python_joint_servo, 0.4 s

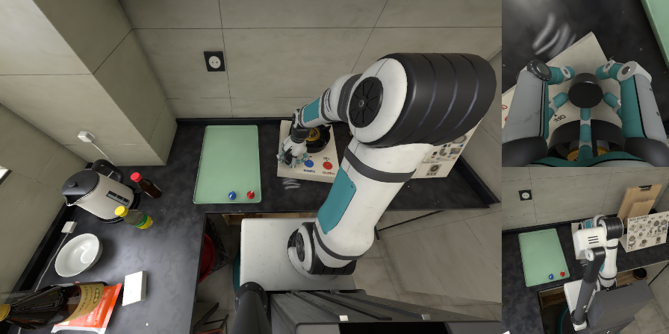R joints 1 13 127 0 40 3, 471 -9 92, 1 0 -100, 100 -7 1, 60, tips 0 -38 146, 36 -12 146, 22 31 146, -22 31 146, -36 -12 146. Torso joints 587. Base. Camera 10 186 759, 53 0 -85, -1 -100 0
arm.servo_j([0.023, 0.233, 2.211, -0.004, 0.691, 0.054])
arm.gripper.move(0.060)
arm.move_thumb(0.000, -0.038, 0.146)
arm.move_index(0.036, -0.012, 0.146)
arm.move_middle(0.022, 0.031, 0.146)
arm.move_ring(-0.022, 0.031, 0.146)
arm.move_little(-0.036, -0.012, 0.146)
torso.move(0.587)
base.move(0.000, 0.000, 0.000)

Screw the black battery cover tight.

arm.servo_j([0.023, 0.232, 2.211, -0.005, 0.693, 0.062])
arm.gripper.move(0.052)
arm.move_thumb(0.000, -0.034, 0.146)
arm.move_index(0.032, -0.010, 0.146)
arm.move_middle(0.019, 0.028, 0.146)
arm.move_ring(-0.020, 0.028, 0.146)
arm.move_little(-0.032, -0.011, 0.146)
